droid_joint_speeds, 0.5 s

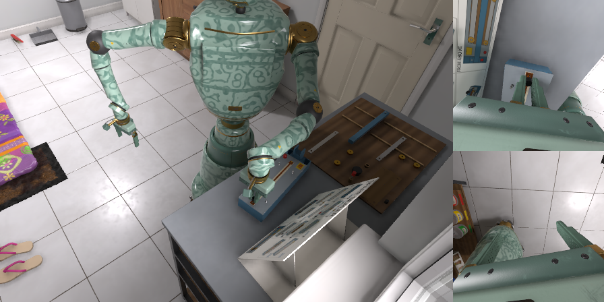R joints -24 85 -50 98 42 -17 88, 103 -523 682, 0 0 -100, -56 -83 0, 110. L joints 71 7 -65 58 94 -114 42, 571 69 890, 0 0 -100, -64 -77 0, 13. Torso joints 345. Base. Camera 1192 -47 1798, -68 1 -73, -2 100 3

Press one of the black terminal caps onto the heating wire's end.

[0.00, 0.00, 0.00, 0.00, 0.00, 0.00, 0.00, 0.00, -0.02, -0.02, 0.00, -0.05, -0.05, 0.05, -0.05, 1.00, 0.000, 0.000, 0.000, 0.000]
